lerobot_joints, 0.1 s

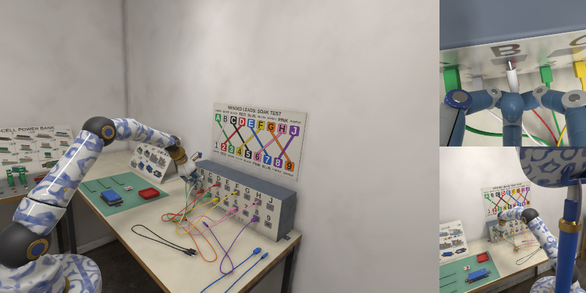R joints -21 37 -11 76 -8 38 148, 715 120 109, 52 -7 -85, -55 -79 -27, 9, tips 0 -4 132, 7 9 132, 19 -11 104. Torso joints 425. Base. Camera 30 -677 561, 70 67 -24, 70 -71 6
{"j1.pos": -21.4, "j2.pos": 37.0, "j3.pos": -10.9, "j4.pos": 76.1, "j5.pos": -7.9, "j6.pos": 38.3, "j7.pos": 147.8, "grip.pos": 6, "thumb_x.pos": 0.0, "thumb_y.pos": -3.5, "thumb_z.pos": 132.2, "index_x.pos": 7.1, "index_y.pos": 9.3, "index_z.pos": 132.0, "middle_x.pos": 18.8, "middle_y.pos": -11.3, "middle_z.pos": 104.0, "t1.pos": 425.4, "forward.pos": 0.0, "left.pos": 0.0, "turn_left.pos": 0.0}

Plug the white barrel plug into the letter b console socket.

{"j1.pos": -22.0, "j2.pos": 36.3, "j3.pos": -11.4, "j4.pos": 76.5, "j5.pos": -8.2, "j6.pos": 37.6, "j7.pos": 148.2, "grip.pos": 0, "thumb_x.pos": 0.0, "thumb_y.pos": 4.1, "thumb_z.pos": 126.4, "index_x.pos": -2.8, "index_y.pos": -1.7, "index_z.pos": 121.2, "middle_x.pos": 18.9, "middle_y.pos": -11.4, "middle_z.pos": 104.3, "t1.pos": 425.4, "forward.pos": 0.1, "left.pos": 0.0, "turn_left.pos": 0.0}
